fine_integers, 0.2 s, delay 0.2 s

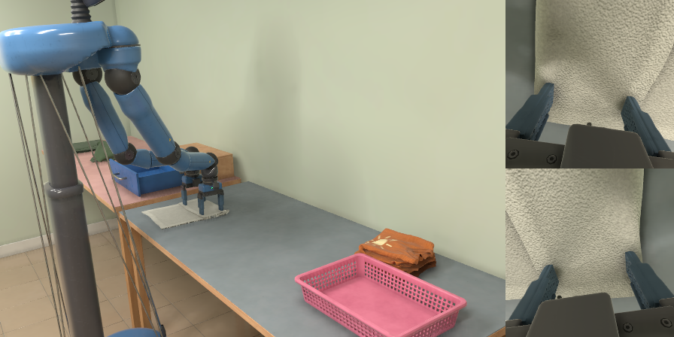R 496 62 20, -4 1 -100, 100 1 -4, 86. L 495 235 21, -4 1 -100, -100 0 4, 86. Base. Camera -452 -1856 759, 51 82 -25, 84 -54 -6
49572,6192,2029,-21934,-22046,342,8595,49547,23478,2076,22059,-22078,-474,8648,0,0,0

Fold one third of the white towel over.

48690,6058,1816,-21888,-21999,438,9394,48722,23491,1857,22029,-22030,-552,9400,-3,-9,1
